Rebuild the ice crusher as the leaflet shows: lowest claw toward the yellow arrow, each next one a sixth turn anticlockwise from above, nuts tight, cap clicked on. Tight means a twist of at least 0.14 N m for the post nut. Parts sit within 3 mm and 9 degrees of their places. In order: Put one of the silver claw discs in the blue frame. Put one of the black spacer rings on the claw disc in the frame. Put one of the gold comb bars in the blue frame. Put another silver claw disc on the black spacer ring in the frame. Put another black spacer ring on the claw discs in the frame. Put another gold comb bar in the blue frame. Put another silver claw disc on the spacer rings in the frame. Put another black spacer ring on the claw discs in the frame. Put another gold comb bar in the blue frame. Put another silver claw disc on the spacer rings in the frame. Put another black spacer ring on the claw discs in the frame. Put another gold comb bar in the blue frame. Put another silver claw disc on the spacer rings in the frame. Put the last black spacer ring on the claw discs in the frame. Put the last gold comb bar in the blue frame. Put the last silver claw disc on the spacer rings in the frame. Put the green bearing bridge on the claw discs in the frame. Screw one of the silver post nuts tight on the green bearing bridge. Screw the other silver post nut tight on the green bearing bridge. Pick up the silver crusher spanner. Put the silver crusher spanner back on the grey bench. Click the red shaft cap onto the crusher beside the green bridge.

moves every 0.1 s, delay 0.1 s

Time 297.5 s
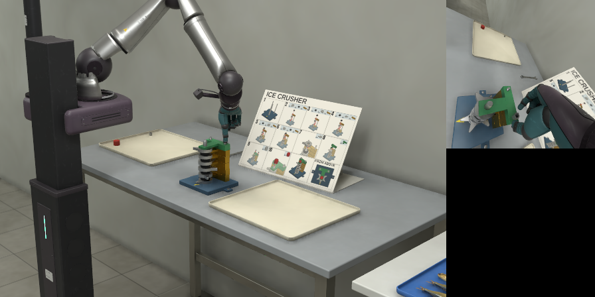C517 R503657803501600500477500597013t515527625i515567625m507544574r490541566l478539560e466544816

R499499500500433501500
R499499500500434501500
R499500500500437500500
R499502500500452500500e498513531
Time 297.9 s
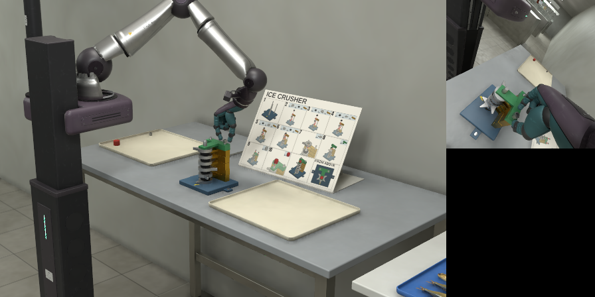C517 R503657803500600500413500550013t515527625i515567625m507544574r490541566l478539560e469550823

R499504500500470500500e498513529
R499503500499486500500e499511520
hold
R499500499
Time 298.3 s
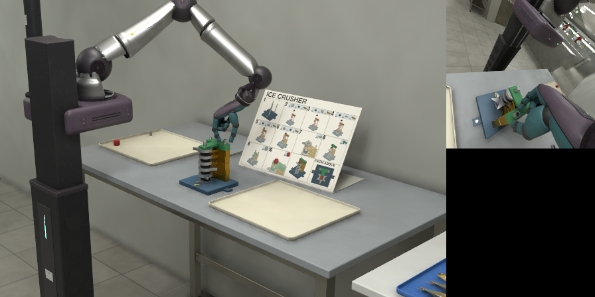C517 R503659803500600500401500515013t515527625i515567625m507544574r490541566l478539560e468553830

hold
hold
Rt500506500i500495500
hold
Ri500495500
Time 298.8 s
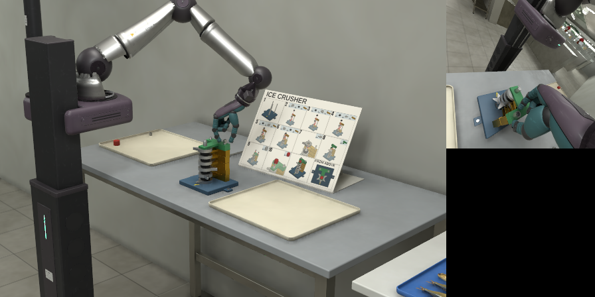C517 R503659803500600500401500515009t515530625i515565626m507544574r490541566l478539560e468553831

Rt500504500i500495500
Rt501508498i501492498m500500499r500500499l501500499
Rt500502500i500497500m499500500r500499500l501500500
Rt501508498i501492498m500499499r500500499l500501499
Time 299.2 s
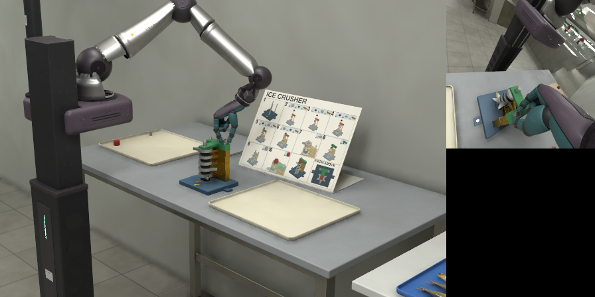C517 R503659803500600500401500515002t515534625i516560626m506544574r490540566l479539560e468553831

Rt501514495i502486495m500500497r500500497l500500497
Rt502516494i503485494m500500497l501500497
Rt501511496i502489496m500500497r500500497l501501497
Rt501509497i502491497m500500497r500500497l501501497
Rt501510497i501490497m500500497
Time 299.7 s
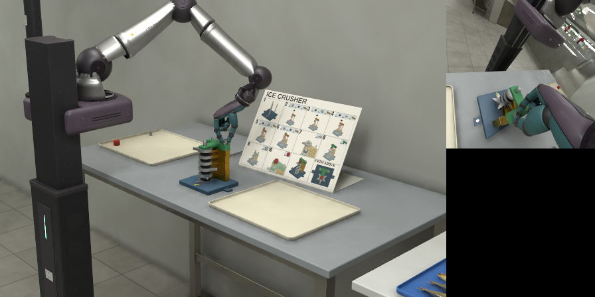C517 R503659803500600500401500515001t515535624i516559625m506544570r490540562l479540556e468553831

Rt501511496i501489496m500500497r500500497l500500498
Rt501512496m500500497r500501497l500500498
R499499500500504500500t501511496i502489496m500500497l500500498
R499499499500522500500m500500497r500501498l500501498
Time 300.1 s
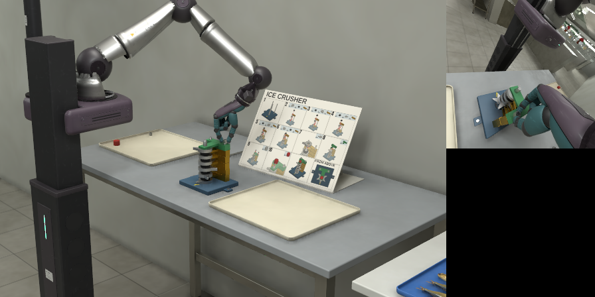C517 R503659803500600500401500516001t515535624i516558625m506544566r490541558l479540553e468553830

R499499499500543500500
R499499499501558500500t502513496i502488496m500501498r500501498l500501499
R499499499501562500500t502515495i502487495m500501498l500501499
R499499499500564500500t503516495i502486495r499501499
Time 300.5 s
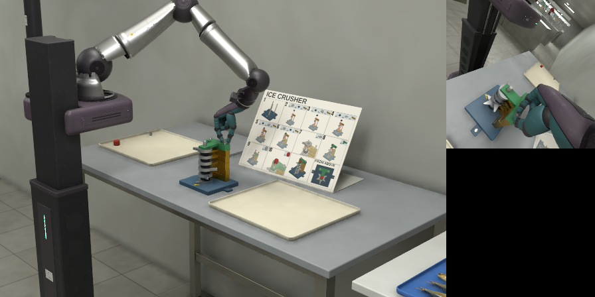C517 R503659803500600500427500569001t514535624i516558625m507545564r490542556l478541551e469552824

R499499500500564500500r499501499
R499499500500564499500
R499499500500564499500t503514495i502487495
R498499500500564499500
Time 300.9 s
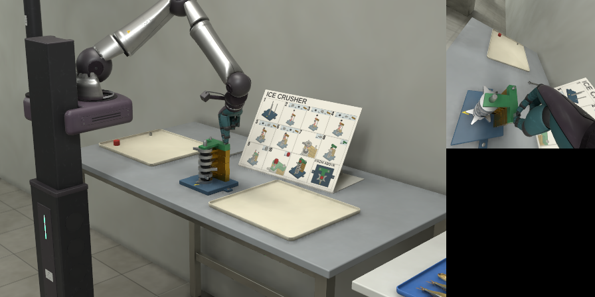C517 R504659803500600500498500600001t514535624i516558625m507545563r490543556l478542551e466545821

R498499500500564499500t503513496i502489496
R498499500500563499500t503513496i502490496
R498499500500563499500i502489496
R498499500500563500500t503514495
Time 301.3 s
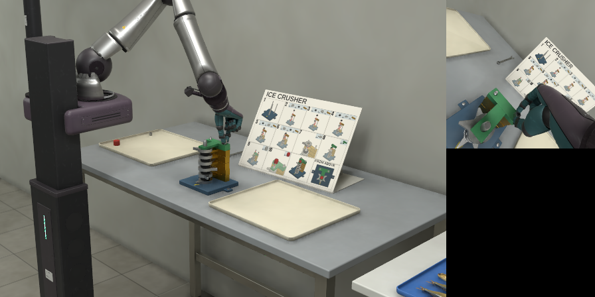C517 R504659803500600500569500572002t514535624i516558625m507545563r490543556l478542551e458537823

R498499500500563500500t503515495i501488496
R498499500500563500500t504516494i502488495
R498499500499563500500i502487495
R498499501499564500500t503515495
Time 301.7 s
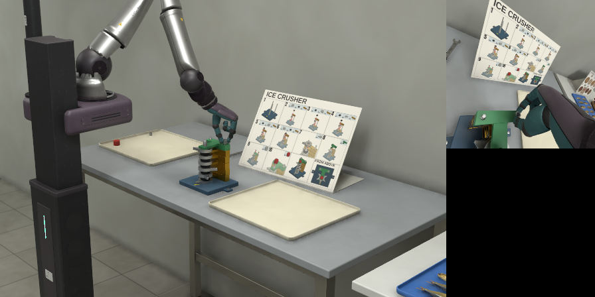C517 R503659803500600500600500502001t515535624i516558625m507545563r490543556l478542551e447532833

R499499501499564500500t503517494i502486494
R499499501499564499500t503518494i503484494
R499499501499563499500e478527553
R499499502499563500500t503519493i503483493
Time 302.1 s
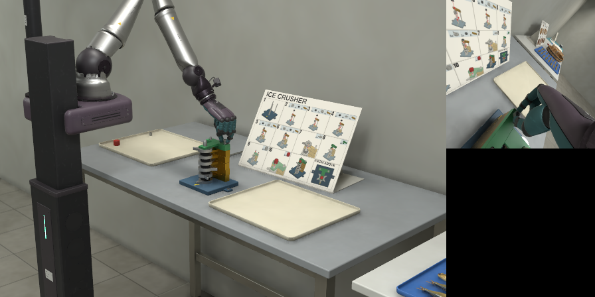C517 R503659803500600500572500431001t516536624i516558625m507545563r490543556l478542551e438538852

R500499501499563500500
R501499501500563500500t502516494i502484494
R500499501500563500500
R500499500500563501500t502515495i502485495
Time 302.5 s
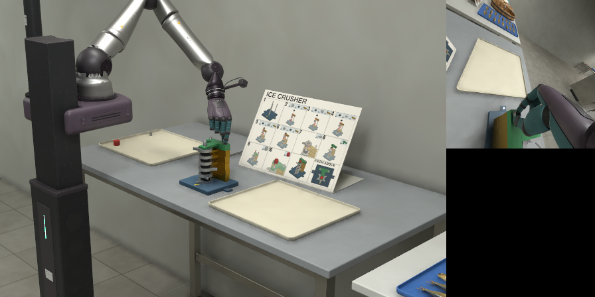C517 R503659803501600500502500400001t515536624i516559625m507545563r490543556l478542551e440548860

R500499500500563501500t502514495i502486495
R500500499500564501500
R500500499501564501500t502512496i502487495
R500499499501563501500t502511496i502488495
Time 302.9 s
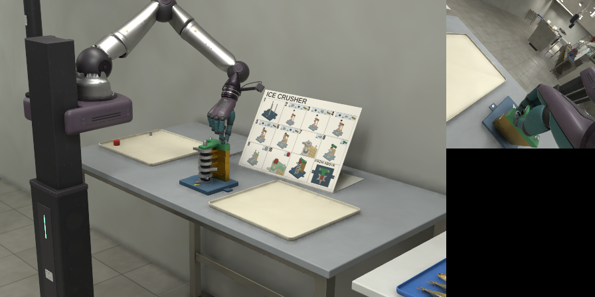C517 R503659803501600500431500428001t515536624i516559625m507545563r490543556l478542551e453558857

R500499499501563500500i502489496
R500499499500563500500t502512496i502488496
R499499499501560500500t503516494i503484494
R499499499501542501500t502518493i503482493
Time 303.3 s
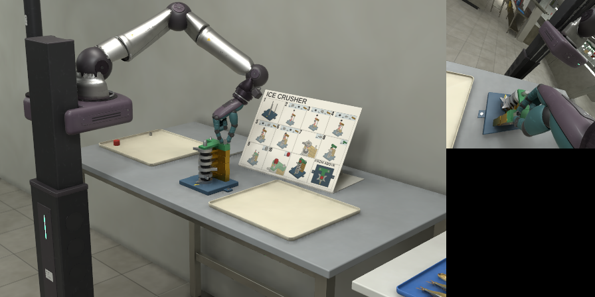C517 R503659803500600499400500497001t516536624i516558625m507545563r490543556l478542551e465563846

R499499499501521500500
hold
hold
hold
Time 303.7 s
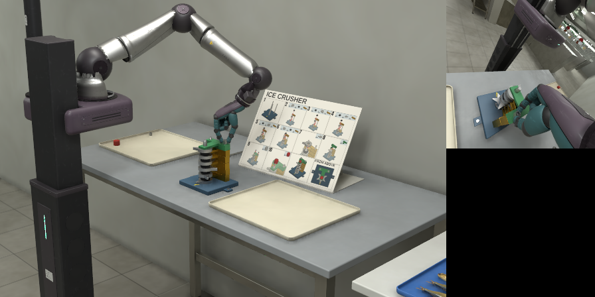C517 R503659803500600500401500515001t515536624i516558625m507545563r490543556l478542551e467563842

R499499499500498500500t501509497i501491497
R499499499500496500500t500501500i500499500
R499498500500496500500t500498500i500502500
R499498500500494500500t500496500i500504500
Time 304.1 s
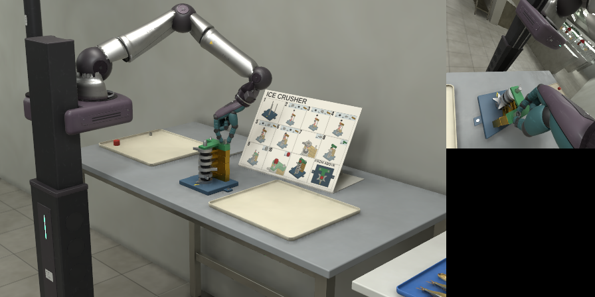C517 R503659803500600500401500512003t515534624i516560625m507545563r490543556l478542551e467563843

R499497500500477500500t500494500i499506500m500500502r500499502l500499501
R498497499500458500500t500494500i499506500m500501504r501497503l501497503
R498497500500443500500m500499505r500498506l500499504
R498497500500438500500i500501500m500498507r500499504l500499503
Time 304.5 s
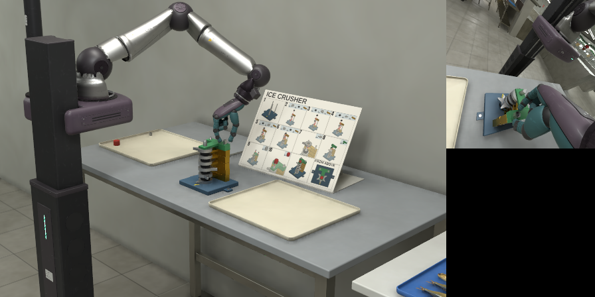C517 R503658803500600500404500471013t515528624i515566625m507545566r490540559l478539554e462561849

R499497500500436500500m500499506l500501504
R499498499499435500500m500501504r500500502l501499504
R499499499499435500500m500500502r500500502l501499504
R499499499499435500500m499500502r500500502
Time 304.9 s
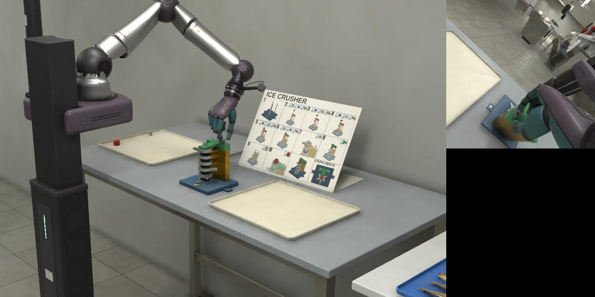C517 R503658803500600500462500408013t515527624i515566625m507544572r490540563l479539559e448554858

R499499499500436500500r500500502
R499499499500436500500m500500502r500500502
R499500499500436499500r500500502
R499500499500435499500
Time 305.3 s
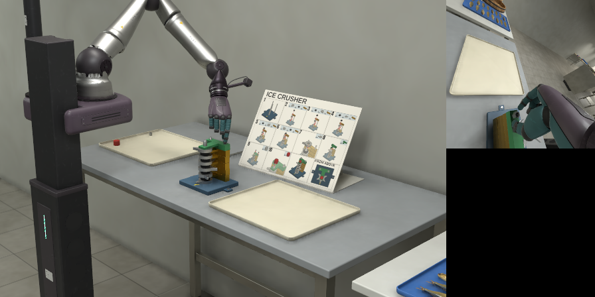C517 R503658803499600500529501404012t515527624i515566625m506544574r490540565l479539559e437544859

R499500499500435499500
R500499499500435499500
R500500499500436499500e520474449
R500499499500436499500e526479441
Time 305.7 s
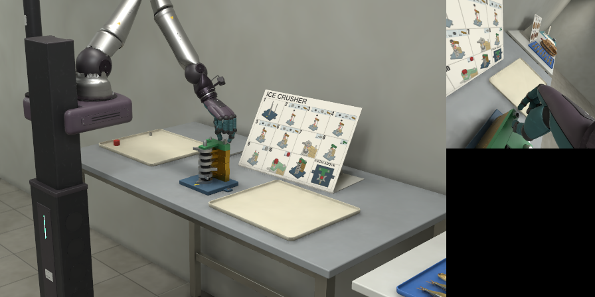C517 R503658803499600499588500453012t515527624i515566625m507544574r490540566l479539560e440534846

R499500500501436500500e529485438
R499499500501435500500
R498499500502435500500e530501450
R498499499502436500500
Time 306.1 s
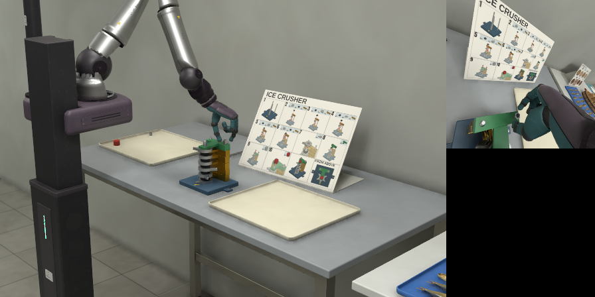C517 R504658803500600499595500530012t515527624i515566625m507544574r490540566l479539560e450530826

R498500499501436501500
R498500498501436501500
R498500498501436501500
R498500498501436501500
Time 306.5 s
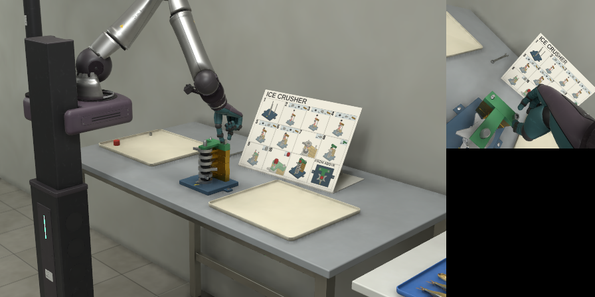C517 R504658804501600499546500589012t515527624i515566625m507544574r490540566l479539560e459536817

R498500498500436501500
R498500498500438501500
R498502498500453501500
R499503499501471500500
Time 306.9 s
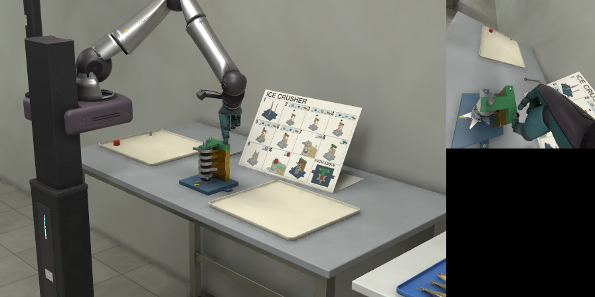C517 R503658803500600500470500595012t515527624i515566625m507544574r490540566l479539560e466544817

R499503500501487500500
R499501500
hold
hold
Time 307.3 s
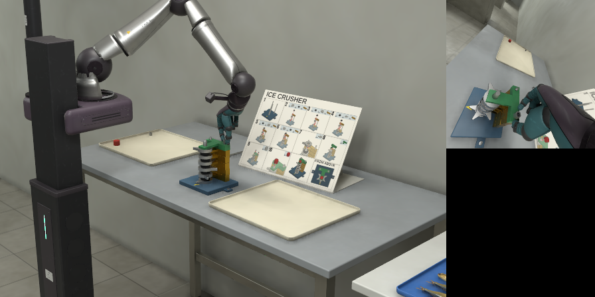C517 R503659803500600500463500593012t515527624i515566625m507544574r490540566l479539560e468546817

Rt500504500i500495500
hold
Rt500504500i500495500
Rt500503500i500495500
Rt500503500
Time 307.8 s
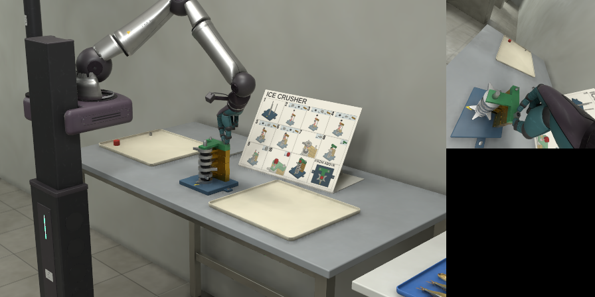C517 R504659803500600500463500593004t515532624i516560626m507544575r490540566l479539560e468546817

Rt500503500i500498500
Rt501503499i501495498
Rt502513495i503485494m500500497r500501498l500501498
Rt502522492i504477490r500500497l501500497
Rt502523491i504476489m500500497l501500497
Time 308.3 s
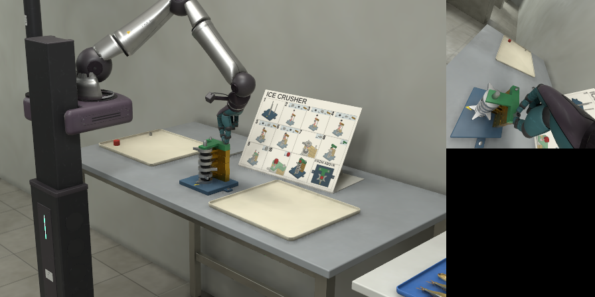C517 R504659803500600500463500593001t515535623i517557625m507544572r490541564l479539558e468546817

R498499499t503525489i504474487m500500497r500500497l501501497
Rt504524490i502475488m500500497r500500497l501500497
Rt506522491i503477489m500500497l500500498
Rt506521492i504479490m500500497r500500497l500500498
